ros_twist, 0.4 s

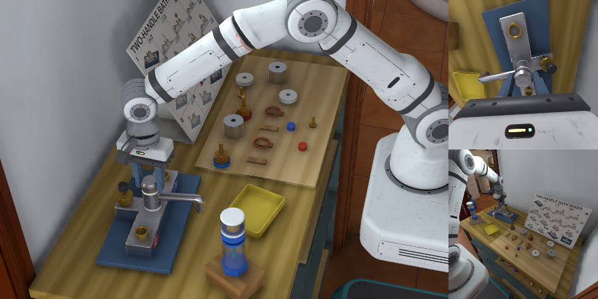R 625 247 119, 0 0 -100, 100 -5 0, 39. Camera 106 1329 1230, 23 -72 -65, -96 -28 -3

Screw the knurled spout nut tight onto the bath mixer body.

twist: {linear: {x: 0.000, y: 0.000, z: 0.000}, angular: {x: 0.00, y: 0.00, z: -1.91}}
gripper: {position: 0.028}
